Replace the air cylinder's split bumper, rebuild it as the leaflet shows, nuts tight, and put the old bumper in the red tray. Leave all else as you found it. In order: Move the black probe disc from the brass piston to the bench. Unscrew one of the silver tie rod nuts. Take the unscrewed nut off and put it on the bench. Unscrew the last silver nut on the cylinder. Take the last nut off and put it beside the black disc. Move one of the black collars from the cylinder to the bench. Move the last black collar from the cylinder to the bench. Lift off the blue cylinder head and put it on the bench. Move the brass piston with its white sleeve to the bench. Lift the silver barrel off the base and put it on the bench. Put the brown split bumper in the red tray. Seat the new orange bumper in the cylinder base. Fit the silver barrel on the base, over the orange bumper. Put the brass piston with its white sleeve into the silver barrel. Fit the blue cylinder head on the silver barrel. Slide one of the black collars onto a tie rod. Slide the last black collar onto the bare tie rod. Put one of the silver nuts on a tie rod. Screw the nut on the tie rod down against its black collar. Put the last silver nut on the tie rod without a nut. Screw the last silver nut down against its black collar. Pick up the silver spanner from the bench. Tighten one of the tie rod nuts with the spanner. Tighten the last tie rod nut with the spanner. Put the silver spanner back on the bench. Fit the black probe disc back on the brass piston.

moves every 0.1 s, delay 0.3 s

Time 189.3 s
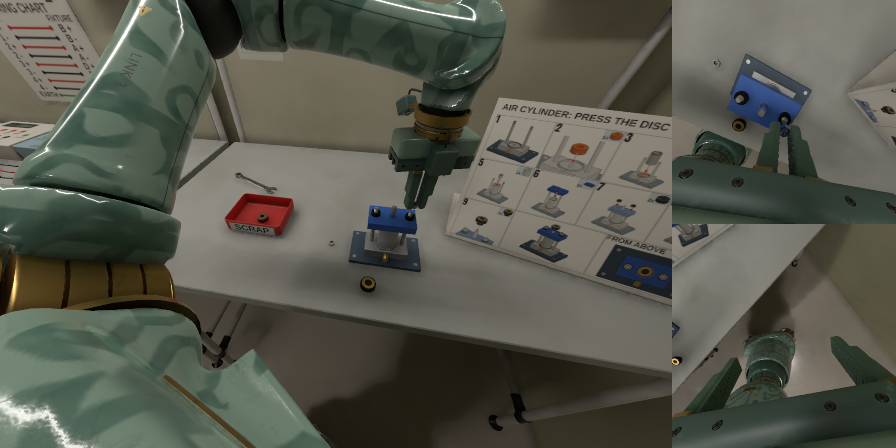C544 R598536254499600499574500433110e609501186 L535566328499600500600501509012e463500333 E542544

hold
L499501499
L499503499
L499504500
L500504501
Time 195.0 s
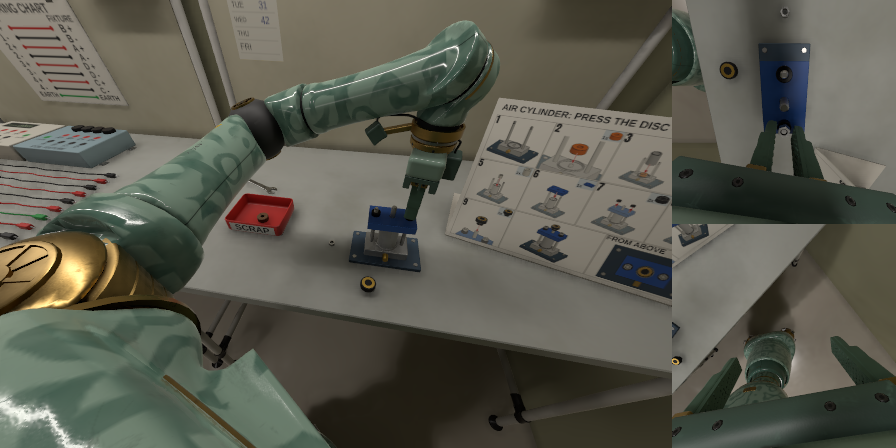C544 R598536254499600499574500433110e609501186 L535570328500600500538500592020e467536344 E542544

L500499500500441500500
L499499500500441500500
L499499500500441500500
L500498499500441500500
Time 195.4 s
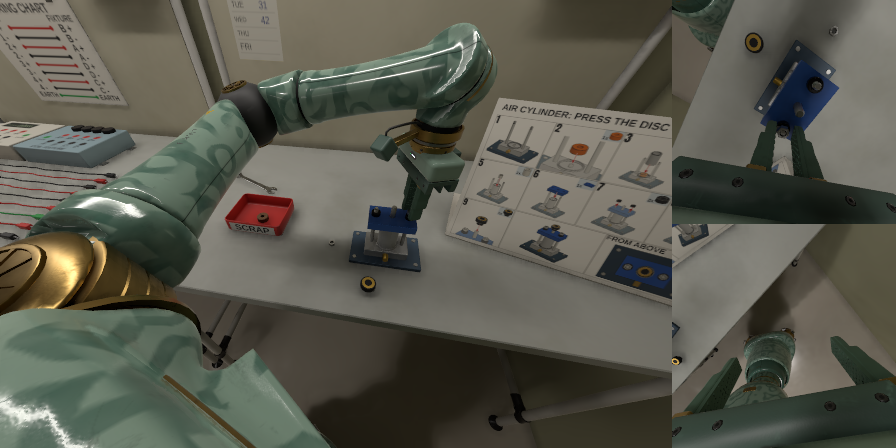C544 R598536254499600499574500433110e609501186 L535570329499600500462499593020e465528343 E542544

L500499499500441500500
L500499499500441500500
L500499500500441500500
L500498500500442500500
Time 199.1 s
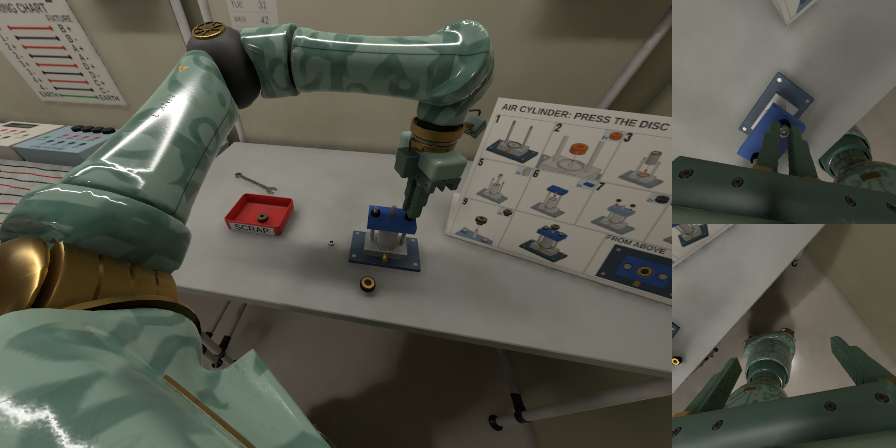C544 R598536254499600499574500433110e609501186 L535570329499600500501500400012e463518341 E542544

L499500501500559500500
L499500501500558500500
L499500501501558500500
L499500501501559500500
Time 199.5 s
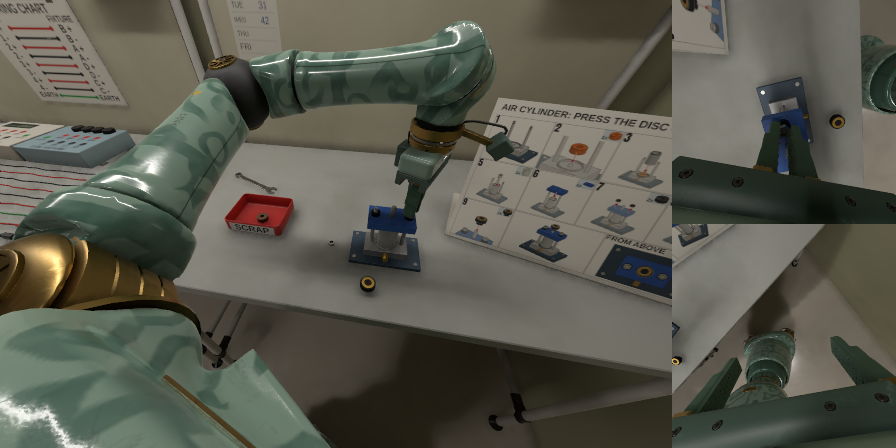C544 R598536254499600499574500433110e609501187 L535570329499600500424499436012e465527343 E542544

L499500501500559500500
L499500501500559500500
L499500501500559499500e502509500
L499500501500559499500e499502500
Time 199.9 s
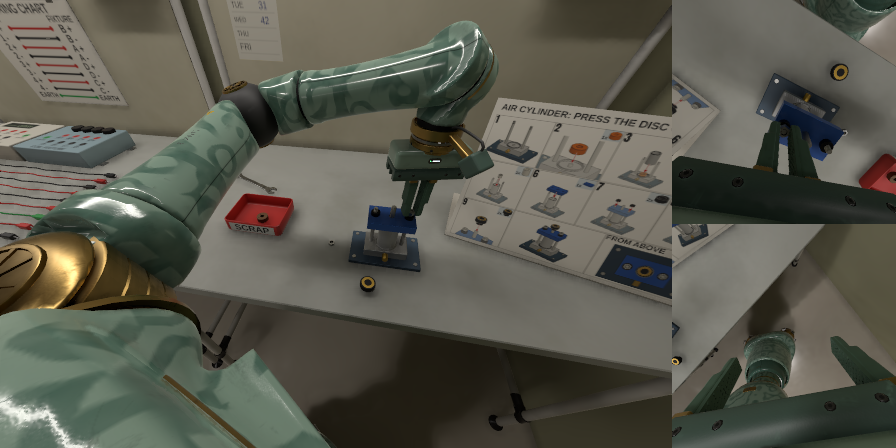C544 R598536254499600499574500433110e609501187 L535570329499600500401499516012e467534344 E542544

L498500501500559500500e499500500
L498500501500559500500e500500500
L499500501500559500500e500500500
L499500501500559500500e500499500
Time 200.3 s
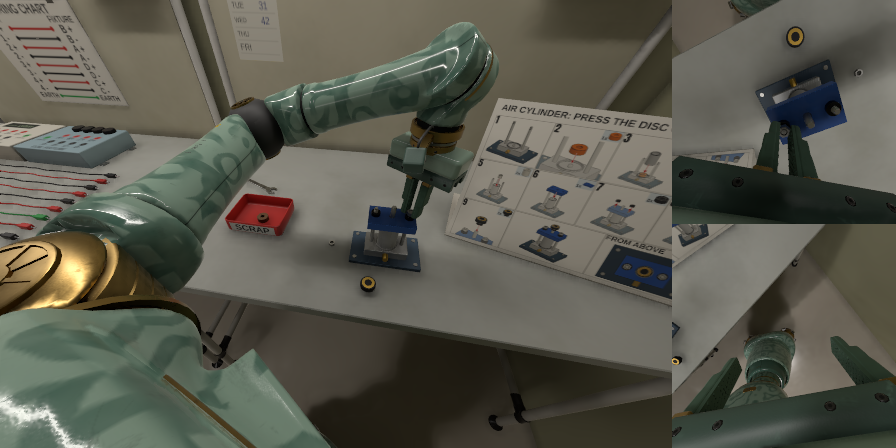C544 R599537254499600499574500433110e610501187 L535570329499600500449500586012e467537344 E542544

L499500501500544500500
L498500501500520500500
hold
hold
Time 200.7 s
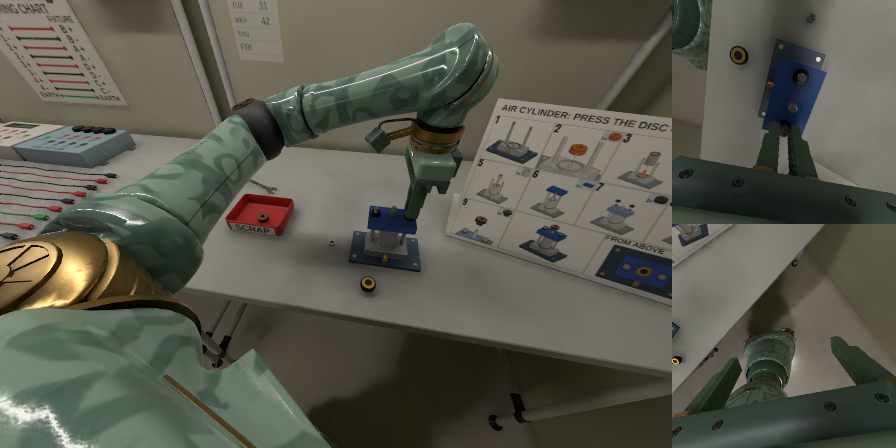C544 R599537254499600499574500433110e610501187 L535570329499600500532500595012e468538344 E542544

L499500500500500500500
hold
hold
hold
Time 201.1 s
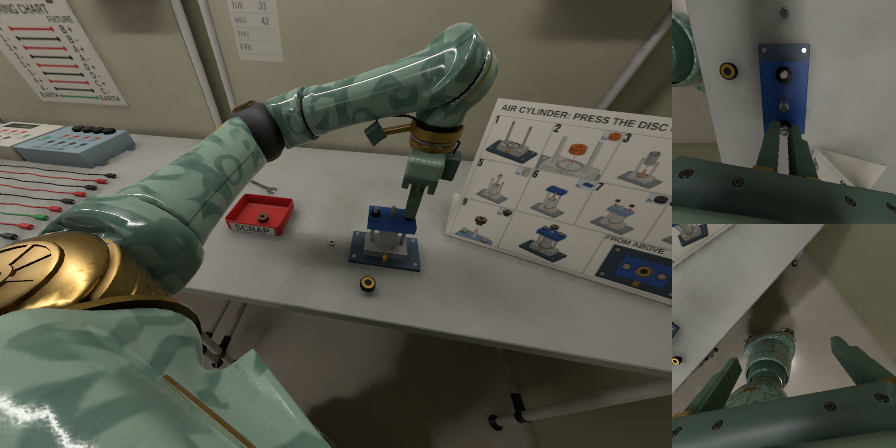C544 R599537254499600499574500433110e609501187 L535570329500600500541500591012e468538344 E542544

L499500500500500500500
hold
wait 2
L499500500500499500510
L499500500500499500508
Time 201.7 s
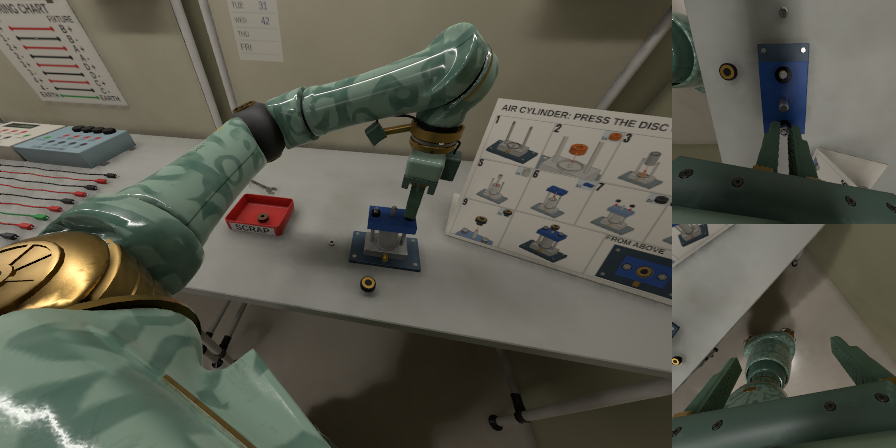C544 R599537254499600499574500433110e610501187 L535570329500600500542500591012e468538344 E542544

hold
L500499499500481500500
L499499499500458500500
L499499500501444500500
L499499500500441500500
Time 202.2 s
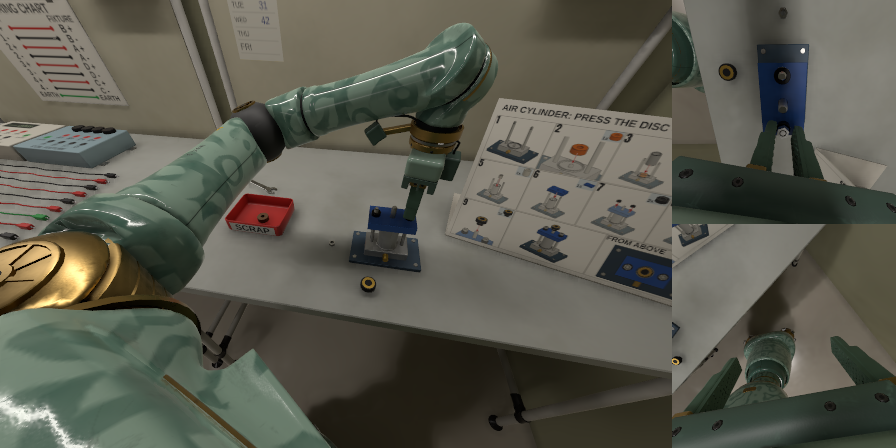C544 R599537254499600499574500433110e610501186 L535570329500600500539500592020e467537344 E542544

L500499500500441500500
L500499499500441500500
L500499499500442500500
L499499500500441500500
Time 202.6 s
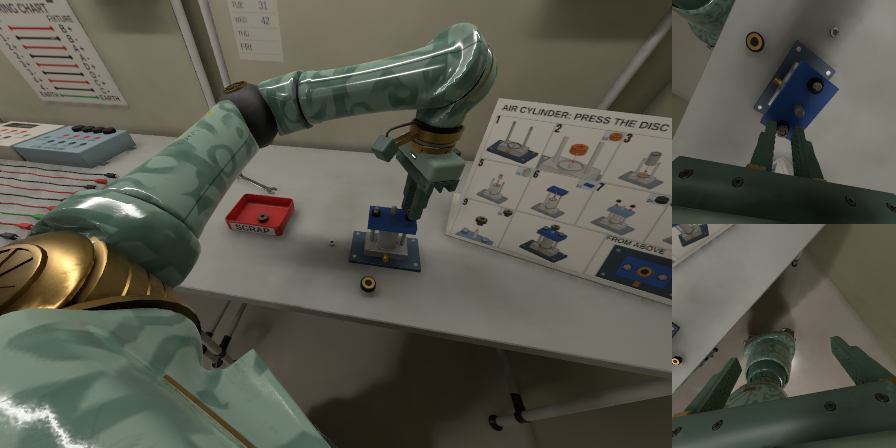C544 R599537254499600499574500433110e610501186 L535570329499600501470499595020e465530343 E542544

L499499500500441500500
L500499499500441500500
L500499499500442500500
L500499499500442500500
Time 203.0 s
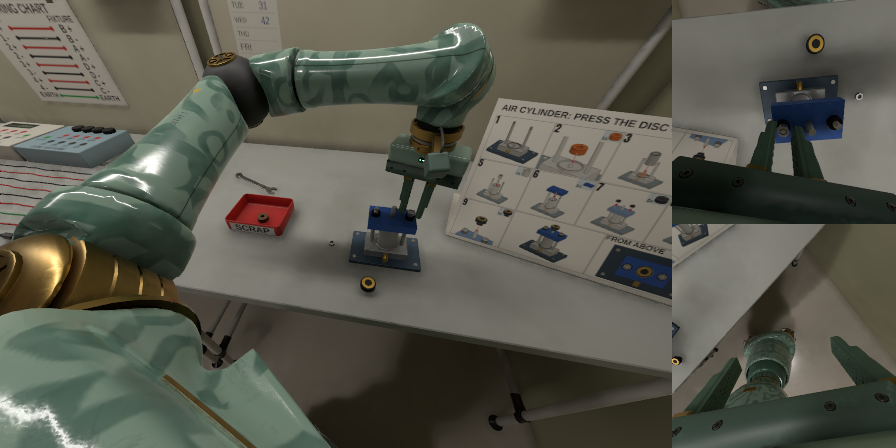C544 R599537254499600499574500433110e610501186 L535570329499600500404499528020e464520342 E542544

L500499499500441500500
L500499499500441500500
L500499500500441500500
L500499500500442500500
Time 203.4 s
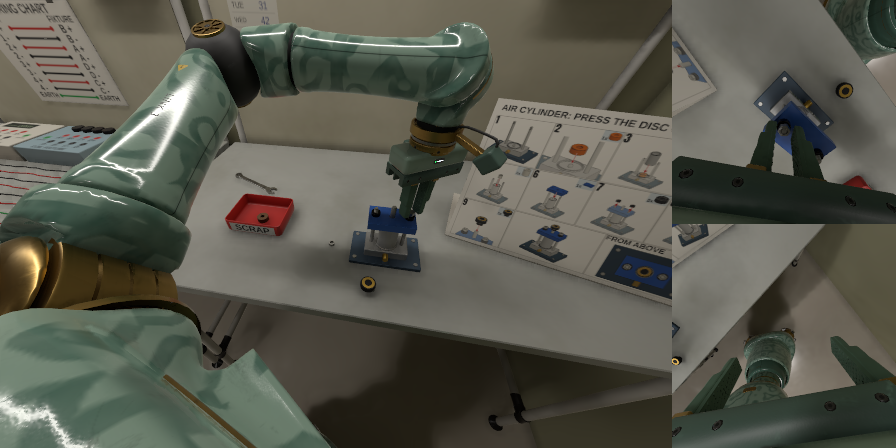C544 R599537254499600499574500433110e610501186 L535570329499600500417499445020e463512339 E542544

L500499499500441500500
L499499499500441500500
L499499499500441500500e502490494
L500499500500442500500e500497498
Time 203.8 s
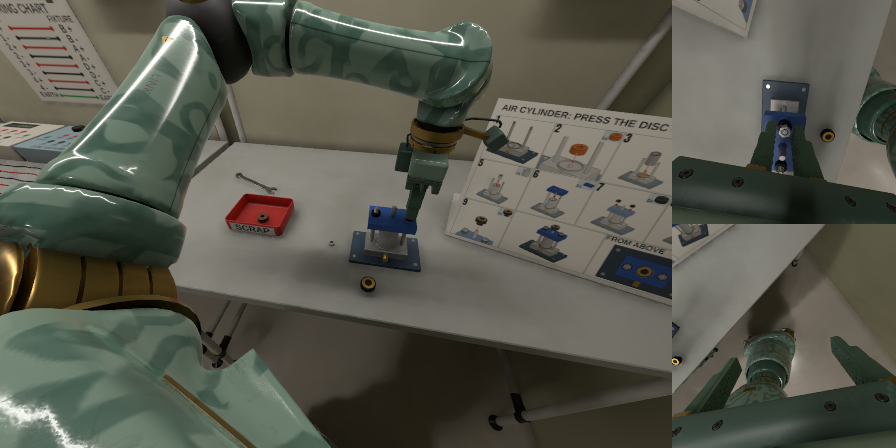C544 R599537254499600499574500433110e610501186 L535570329499600500489500401020e464504335 E542544

L500500500500442500500e500500500
L500499500500441500500e499501501
L499499499500441500500e499501501
L499499499500442500500e499500500
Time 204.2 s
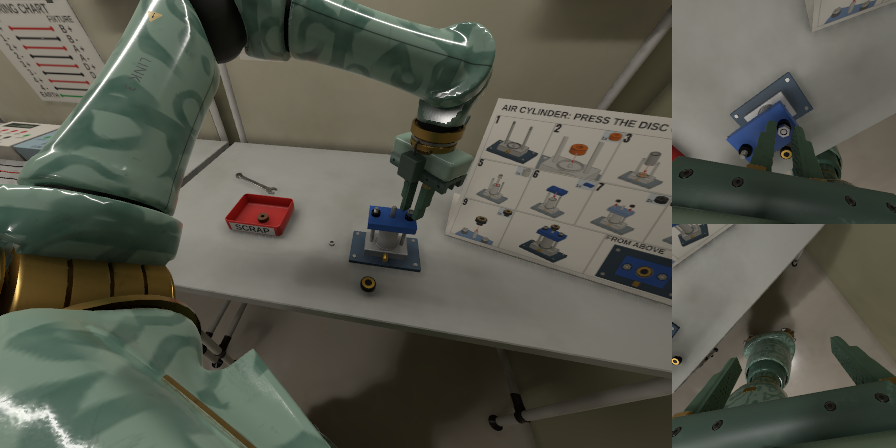C544 R598537254499600499574500433110e610501187 L535570329499600500561501420020e464501333 E542544

L500500500500458500500
L500500500500481499500
hold
hold
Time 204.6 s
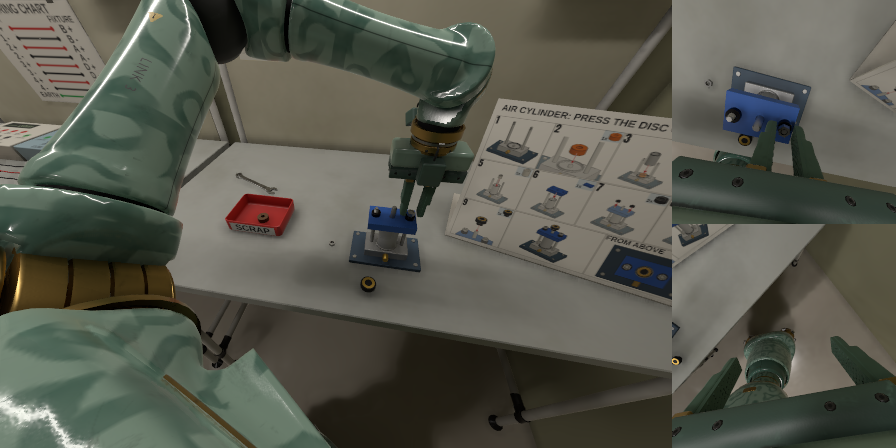C544 R599537254499600499574500433110e610501186 L535570329499600500600501503020e464500333 E542544

L499499500500501500480
hold
hold
hold
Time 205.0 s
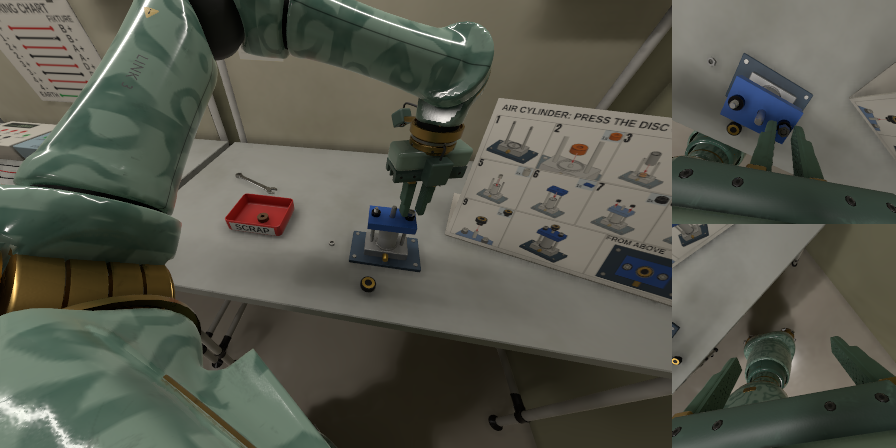C544 R598536254499600499574500433110e610501186 L535570329500600500599500512020e464500333 E542544

L500499499500501500500
L500499499500517500500
L500499499500541500500
L500500500500555500500
L499500500500559500500
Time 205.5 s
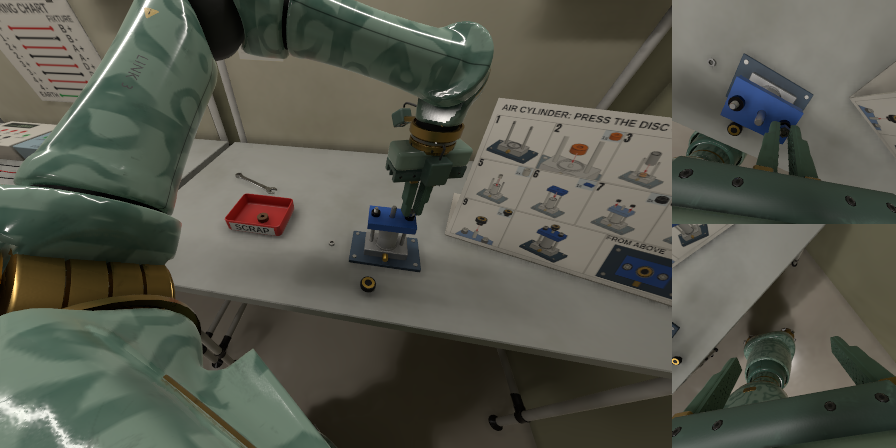C544 R598536254499600499574500433110e610501186 L535570329500600500600500508012e464501333 E542544

L499500500500558500500
L499500500500558500500
L499500500500559500500
L499500500500559500500
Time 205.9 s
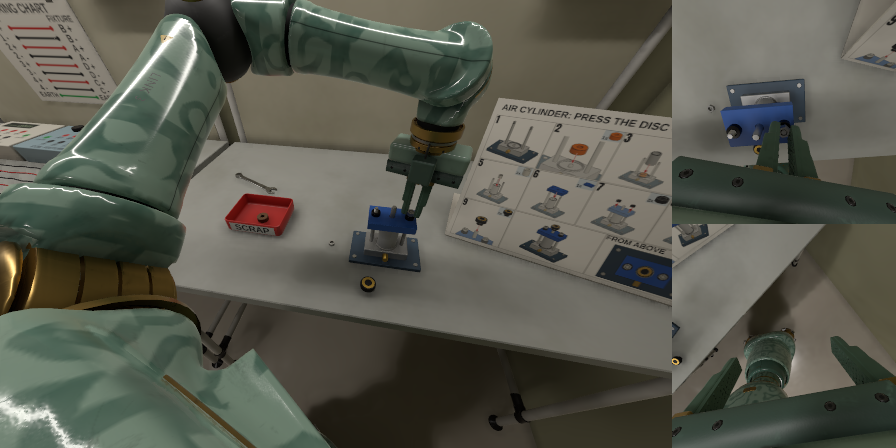C544 R598537254499600499574500433110e609501186 L535570329499600500575501434012e463510338 E542544

L499500500500559500500
L499500500500558500500
L498500501500558499500
L498500501500559499500
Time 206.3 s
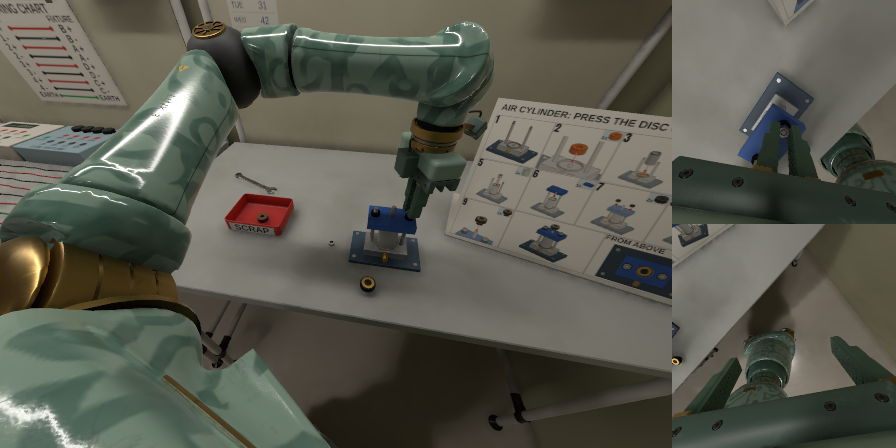C544 R598537254499600499574500433110e609501186 L535570329499600500509500400012e463516341 E542544

L498500501500559500500
L498500501501559500500
L498500501501559500500
L498500501500559500500
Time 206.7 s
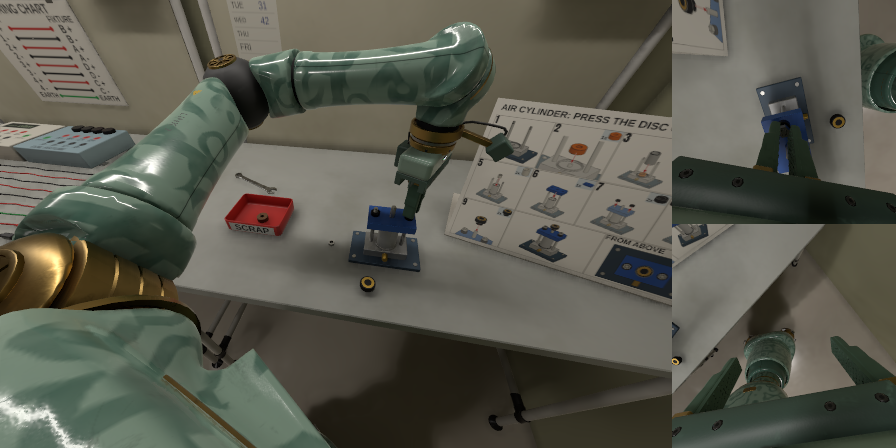C544 R598537254499600499574500433110e609501187 L535570329500600500423500437012e464526343 E542544

L498500501500559500500e506522501
L499500502500559500500e505517500
L499500502500559500500e502508500
L499500502500558499500e500502500
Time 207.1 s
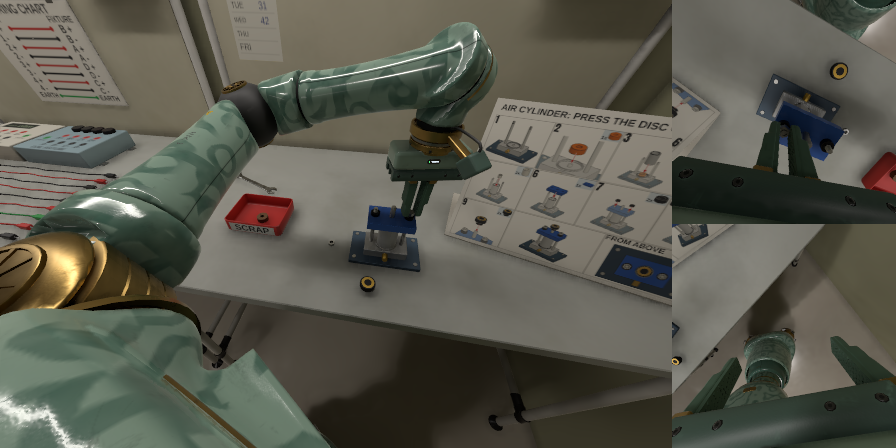C544 R598537254499600499574500433110e609501187 L535570329499600500402499519012e467535344 E542544

L499500501500559499500e500500500
L499500501501559500500e499499500
L499500501500559500500e500500500
L499500501500558500500e497500501
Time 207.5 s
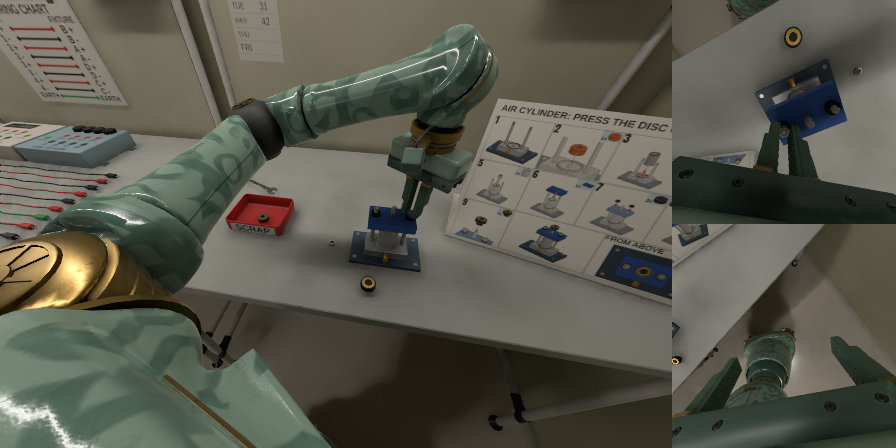C544 R599537254499600499574500433110e610501187 L535571329499600500451500587012e467537344 E542544

L499500501500541499500
L499500501500518500500
L499500501500504500500
hold
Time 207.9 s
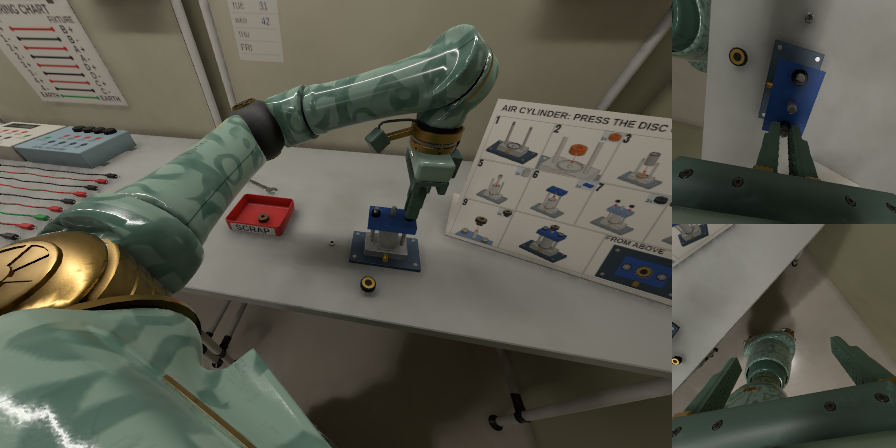C544 R599537254499600499574500433110e610501187 L535570329499600500533500595012e467537344 E542544

L499500500500500500500
hold
hold
hold
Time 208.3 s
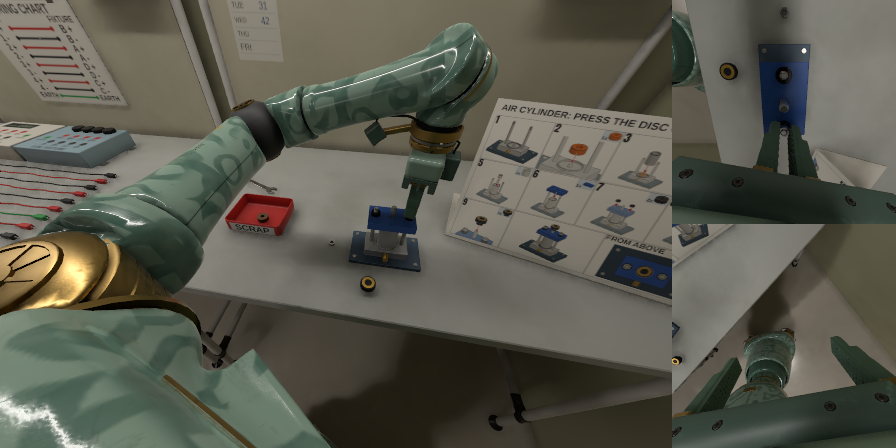C544 R598537254499600499574500433110e609501187 L535570329500600500541500591012e467538344 E542544

hold
L499500500500500500500
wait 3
L499500500500499500510
L499500500500499500508
hold
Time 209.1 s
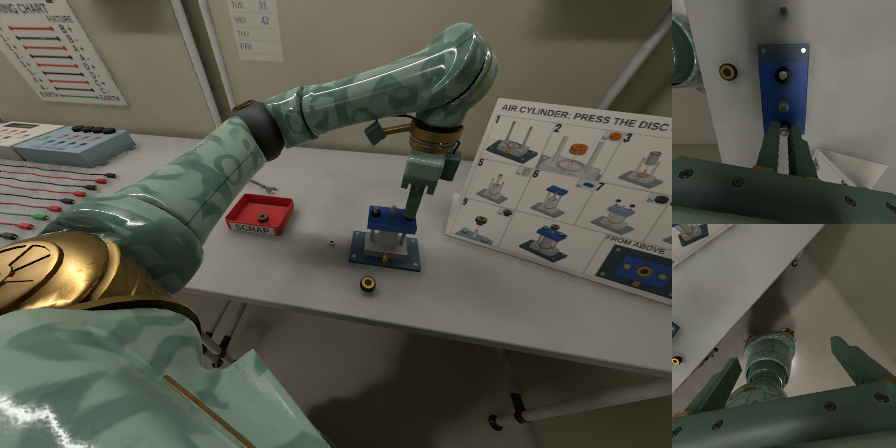C544 R598537254499600499574500433110e609501187 L535570329500600500542500591012e467538344 E542544

L500499499
L500499499500490500500
L500500499501468500500
L499500500501449500500
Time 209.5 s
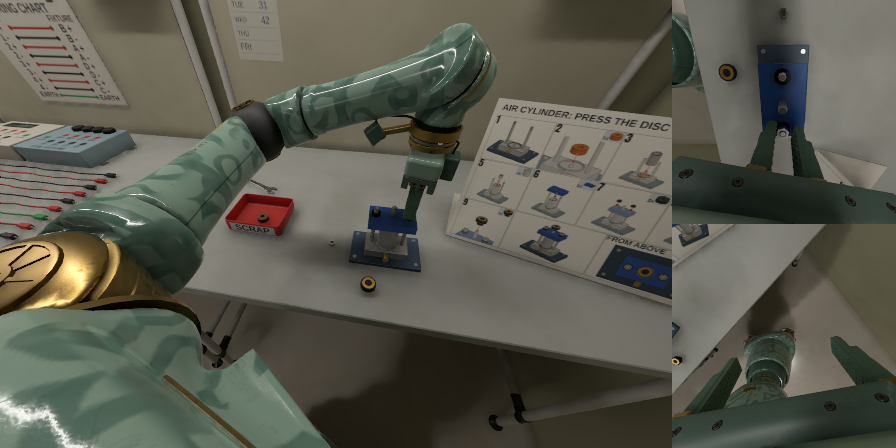C544 R598536254499600499574500433110e610501186 L535570329500600500541500591020e467538344 E542544

L499499500500442500500
L500499500500441500500
L500499499500441500500
L500499499500441500500
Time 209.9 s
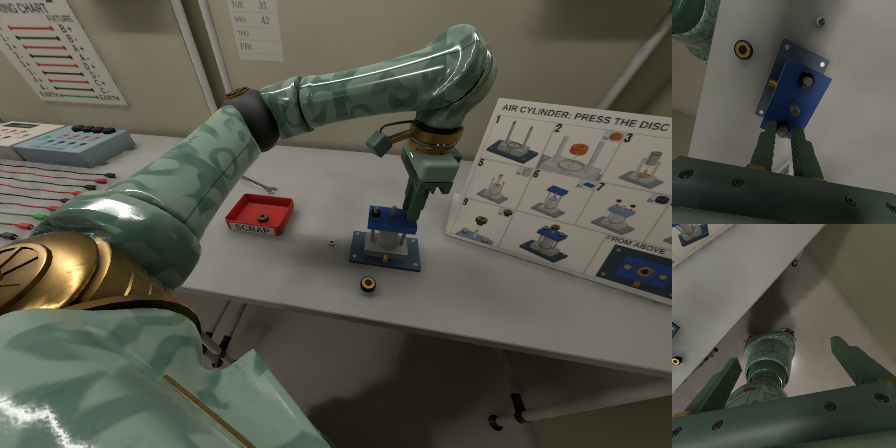C544 R598536254499600499574500433110e610501186 L535571329499600501479499598020e466531343 E542544

L499499499500442499500
L500499500500442499500
L500499500500441500500
L500499499500441500500
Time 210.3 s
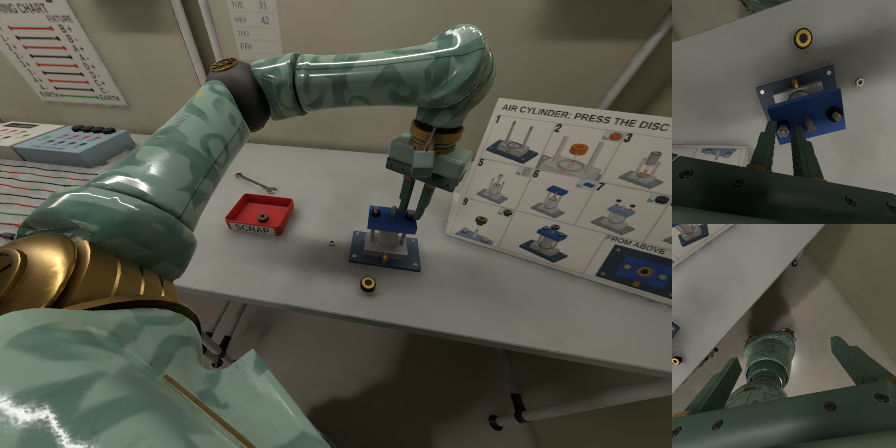C544 R598537254499600499574500433110e610501186 L535571329499600500411499546020e464523342 E542544

L500499499500441500500
L499499499500441500500
L499499499500442500500
L500499499500441500500
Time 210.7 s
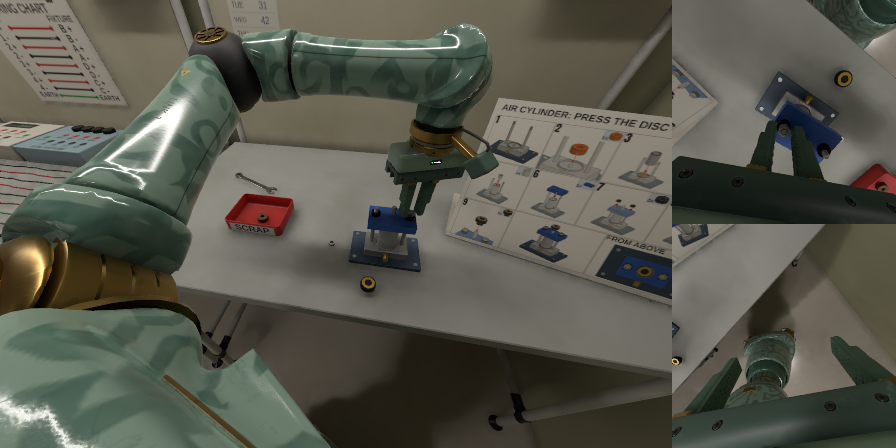C544 R598537254499600499574500433110e609501186 L535571329500600501404500472020e463517341 E542544

L500499500499442500500
L500499500499442500500e500478489
L500499499500442500500
L500498499501441500500e501488493
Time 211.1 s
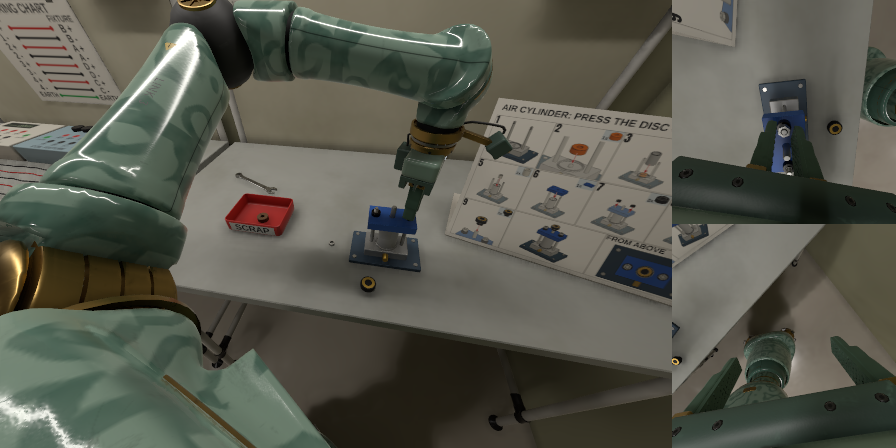C544 R598537254499600499574500433110e610501187 L535571329499600500470500405020e463507337 E542544

L500499499500441500500e501499499
L499500500499441500500e498501501
L499500500500441500500e500500500
L499499500500441500500e499500500
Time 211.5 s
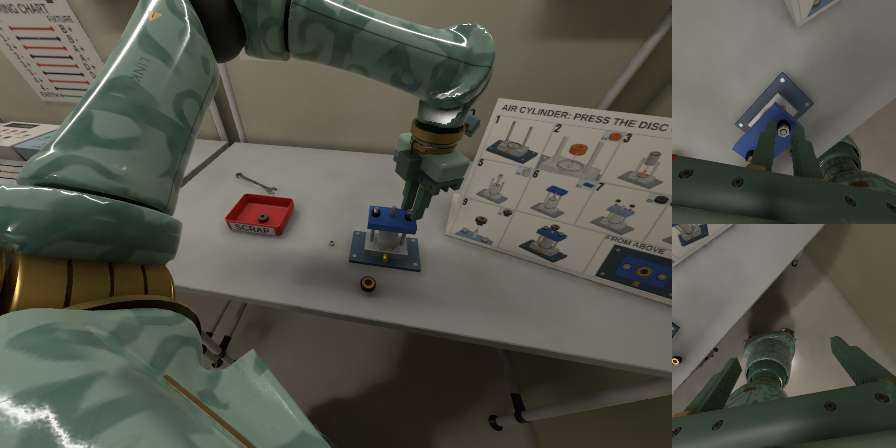C544 R598536254499600499574500433110e610501187 L535570329499600501553501415020e464501334 E542544

L500499500500441500500e499500500
L500499500500450500500e500498499
L500499499500473500500
hold
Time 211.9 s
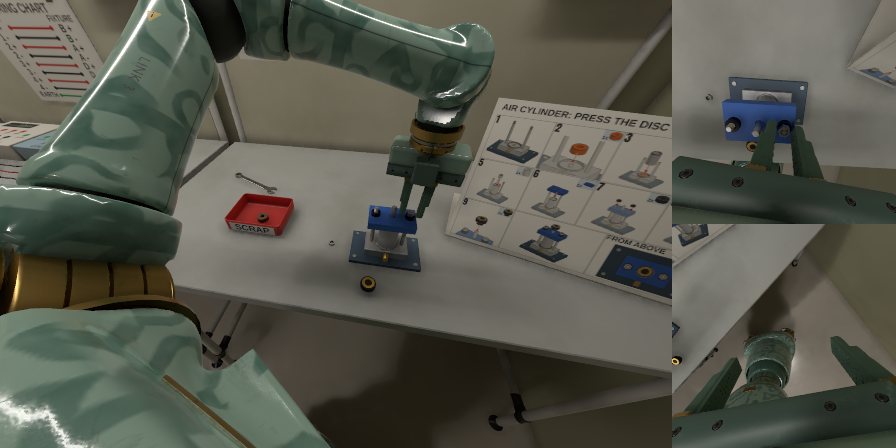C544 R598536254499600499574500433110e609501186 L535570329499600500599501487020e464501333 E542544

L499500500500499500500
L499500500
hold
L500499499500501500480
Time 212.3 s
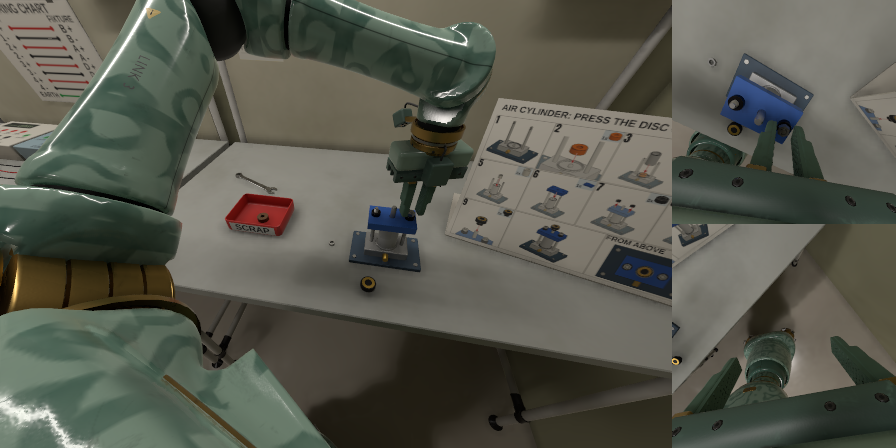C544 R598537254499600499574500433110e610501187 L535570329499600500599501511020e464500333 E542544

hold
hold
hold
L500500500500509500500
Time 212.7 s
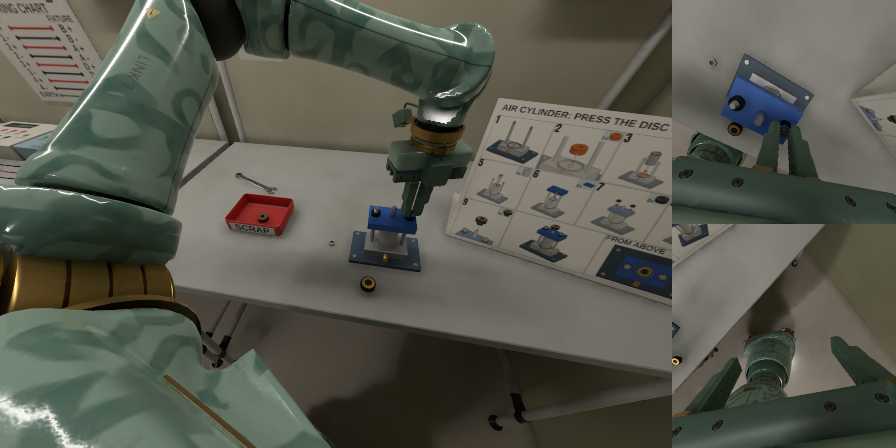C544 R598536254499600499574500433110e610501186 L535570329499600500599501511012e464500333 E542544

L500500500500531499500
L500500500500550499500
L499500500500558500500
L499500500500559500500
L499500500500559500500
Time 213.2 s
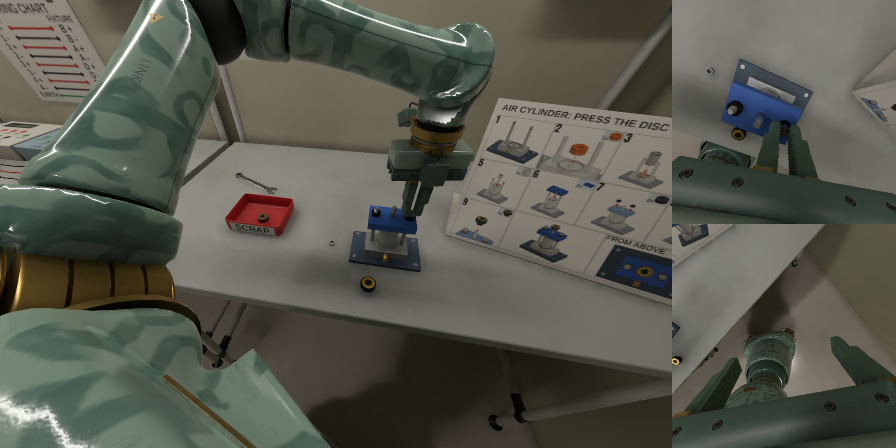C544 R598537254499600499574500433110e610501186 L535570329499600500598501481012e463505336 E542544

L499500500500559500500
L499500500500559500500
L499500500500558500500
L499500500500559500500
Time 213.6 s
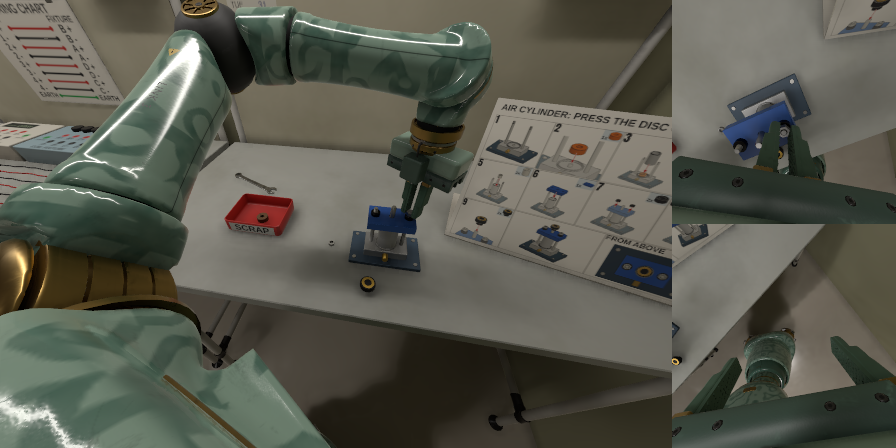C544 R598536254499600499574500433110e609501186 L535570329499600500548501412012e463513339 E542544

L498500501500559500500
L498500501500559500500
L498501501500559500500
L498501501500559500500
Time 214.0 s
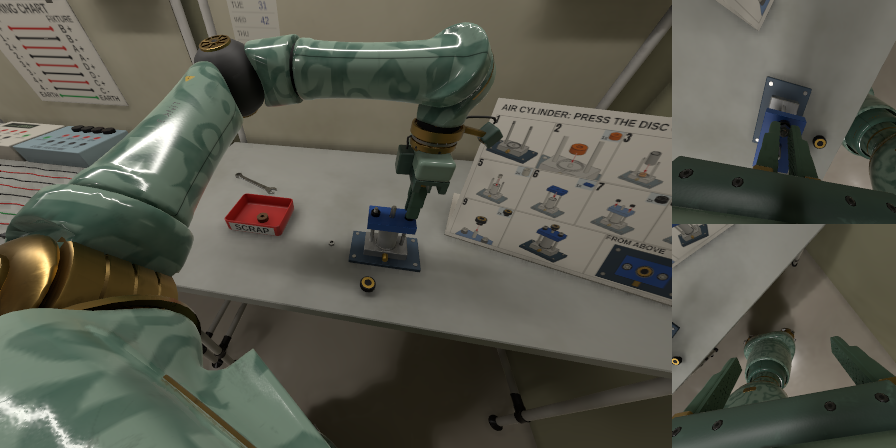C544 R598537254499600499574500433110e609501186 L535570329499600500464500407012e464522342 E542544

L498501501500559500500
L498501501500559500500
L498501501500558500500
L498501501500558500500
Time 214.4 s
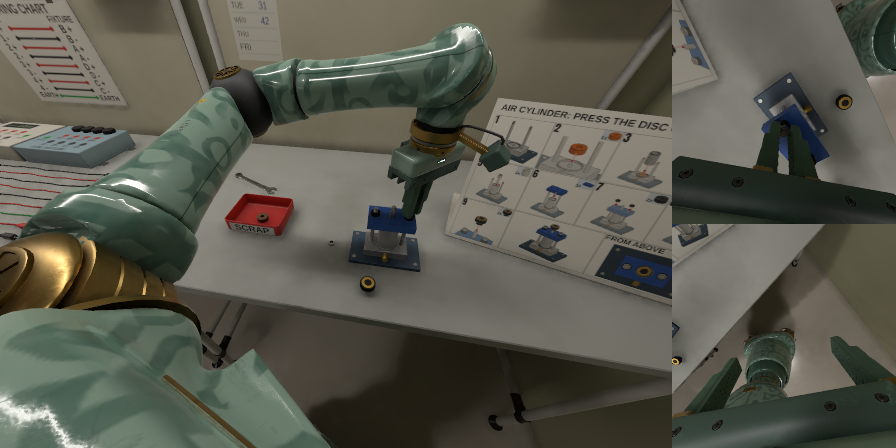C544 R598537254499600499574500433110e609501187 L535570329499600500405500468012e465530343 E542544

L498501501500559500500e504513500
L499501501500559500500e502507500
L499501501500559500500e500501500
L499501501500559500500e500501500
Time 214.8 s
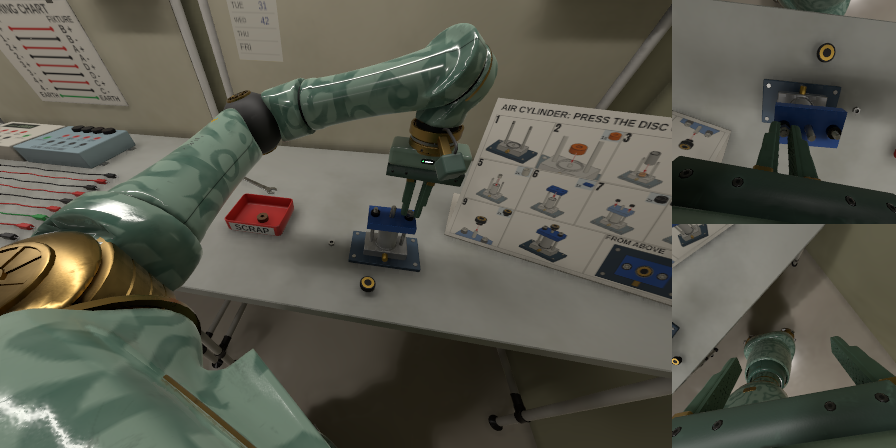C544 R598537254499600499574500433110e609501187 L535570329499600500414500551012e467537344 E542544

L498501501500559500500e499500500
L499501501500559500500e500500500
L499501501500550500500e500499500
L499501501500528500500
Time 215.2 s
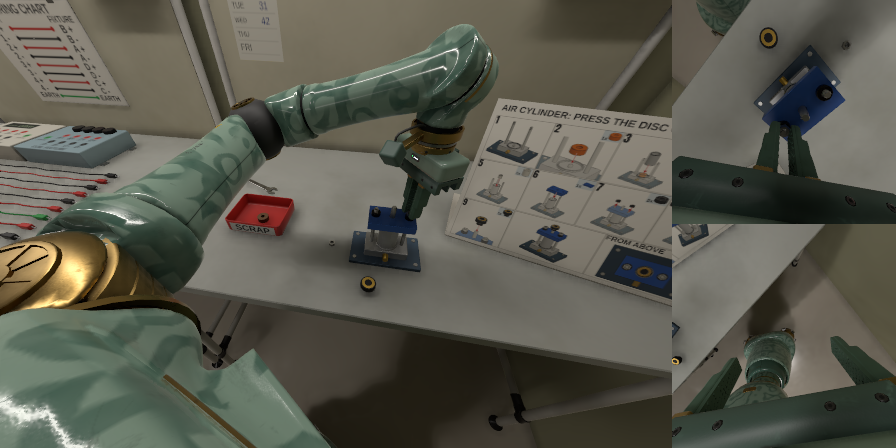C544 R599537254499600499574500433110e610501187 L535571329499600500484500599012e467537344 E542544

hold
hold
L499500500500500500500
hold
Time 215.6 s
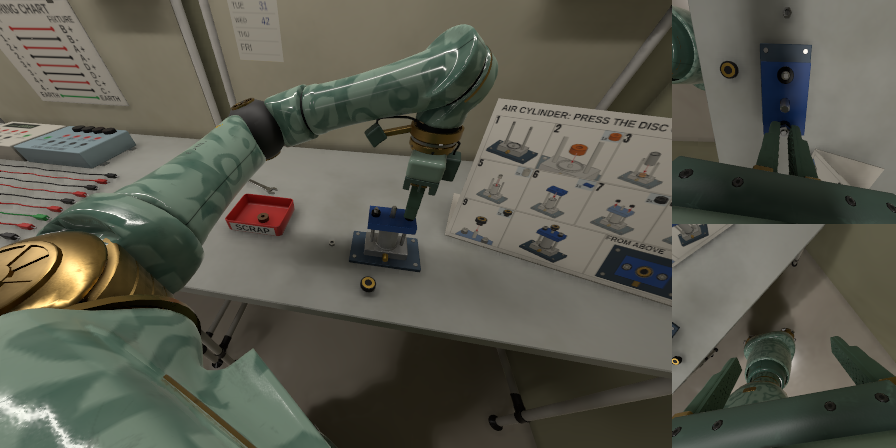C544 R599537254499600499574500433110e610501187 L535571329499600500540500591012e467537344 E542544

hold
hold
L499500500500500500500
hold
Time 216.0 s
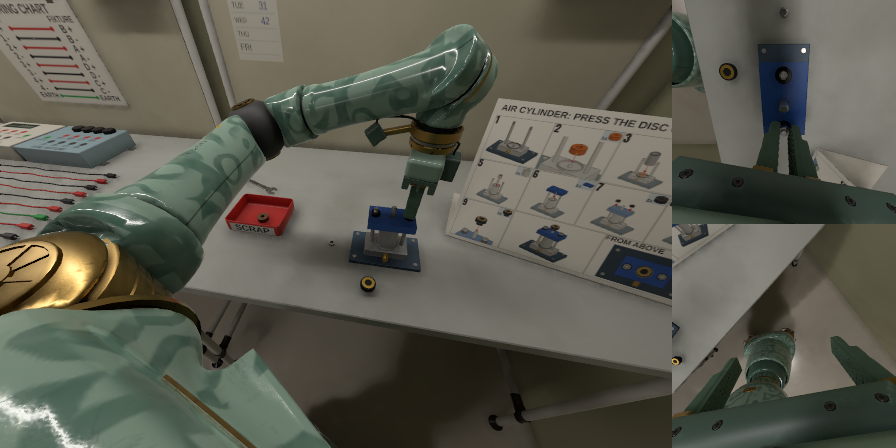C544 R599537254499600499574500433110e610501187 L535571329499600500541500591012e467537344 E542544

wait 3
L499500500500499500510
L499500500500499500508
hold
L500499499
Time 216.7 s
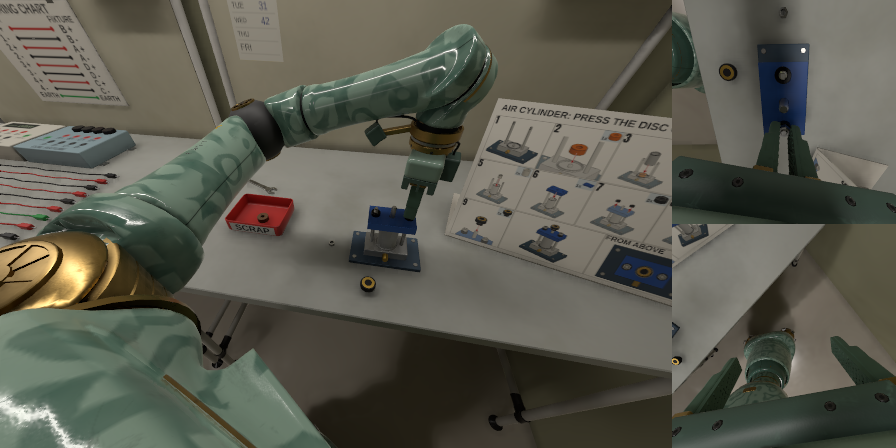C544 R599537254499600499574500433110e610501187 L535571329499600500542500591018e467537344 E542544

L500499499500488500500
L500500499501466500500
L499500500501450500500
L499500500500445500500
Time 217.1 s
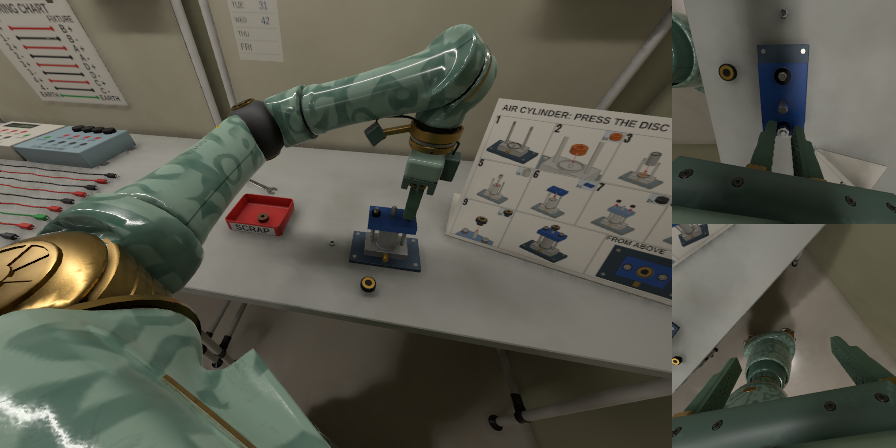C544 R599537254499600499574500433110e610501187 L535571329499600500535500594020e467537344 E542544

L500499500500443500500
L500499499500443500500
L500499499500444499500
L499499500500443499500
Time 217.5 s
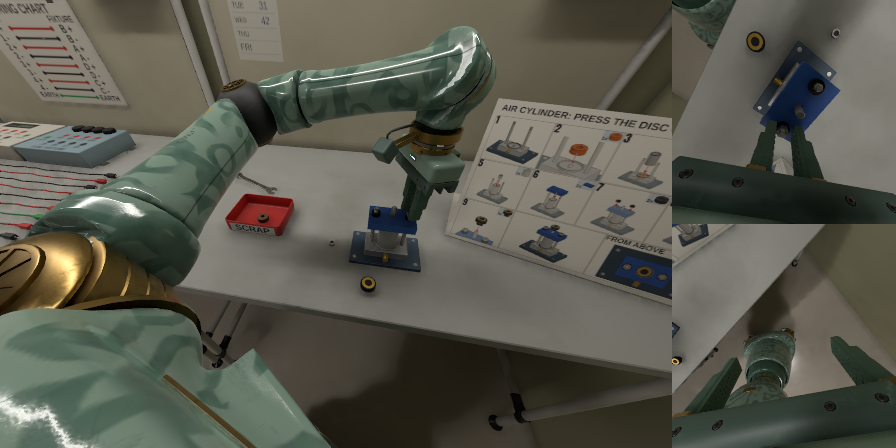C544 R599537254499600499574500433110e610501186 L535571329499600500459499591020e465529343 E542544

L499499500500443500500
L500499499500444500500
L500499499500444500500
L500499499500444500500
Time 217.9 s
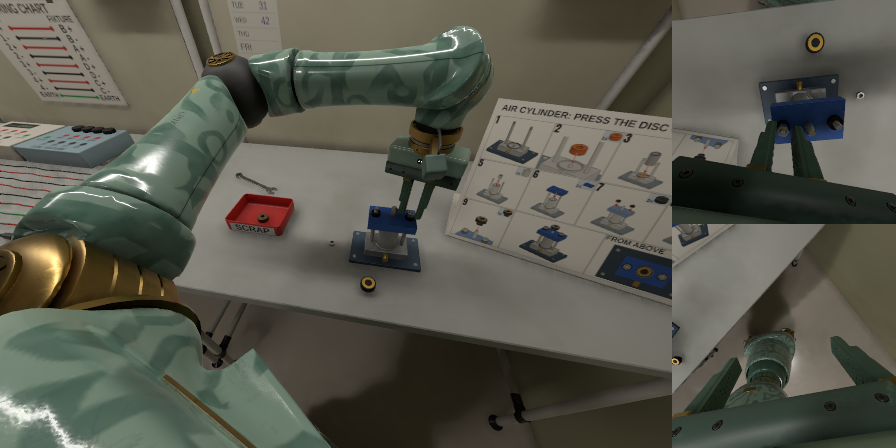C544 R599537254499600499574500433110e610501187 L535571329500600500408499540020e464523342 E542544

L500499499500443500500
L500499499500444500500
L500499499500444500500
L500499500500444500500
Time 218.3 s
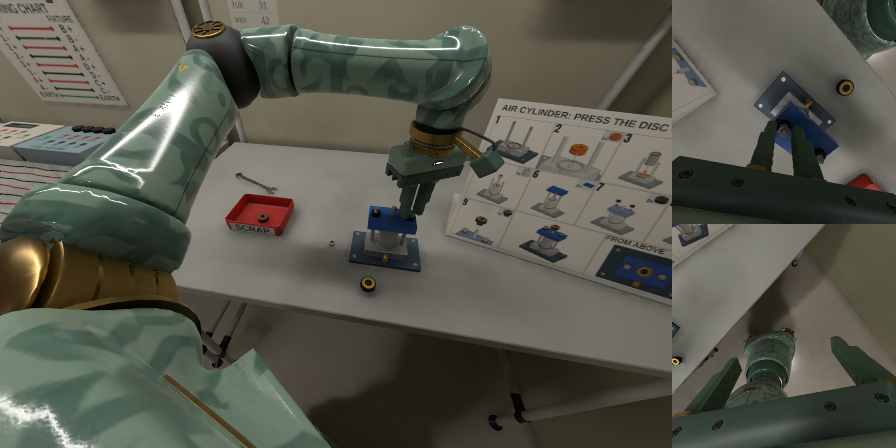C544 R599537254499600499574500433110e610501186 L535571329499600500414500450020e463513339 E542544

L499499500500443500500e501478489
L499499499500444500500
L500499499500444500500e501486492
L500499500500443500500e500495497
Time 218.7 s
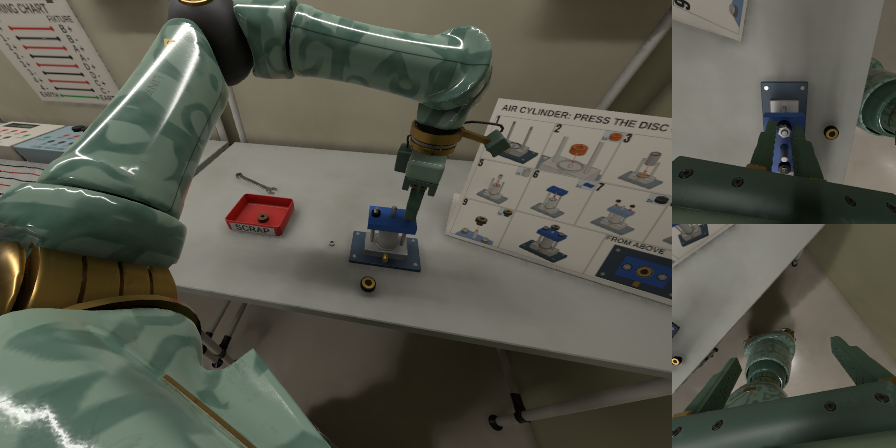C544 R599537254499600499574500433110e610501186 L535571329499600500480500402020e464505336 E542544

L499499500500454500500
L499499500500476500500e498499500
L500499499
hold
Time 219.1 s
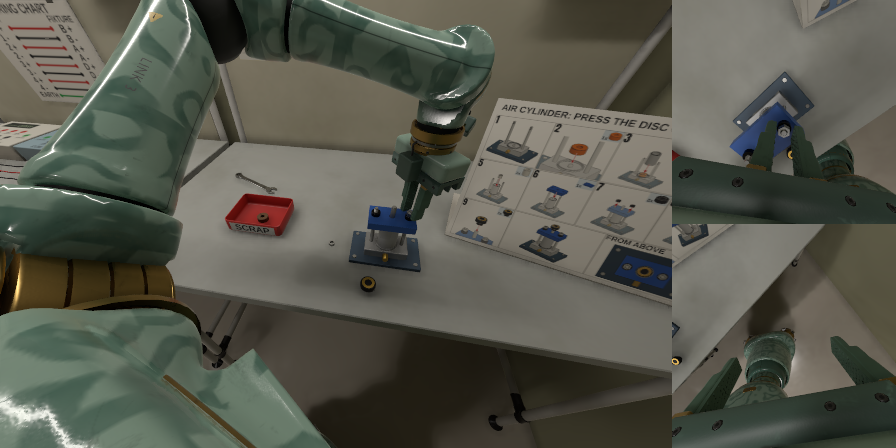C544 R598536254499600499574500433110e610501186 L535571329499600501554501416020e464500333 E542544

hold
L500500500500500499480
hold
hold
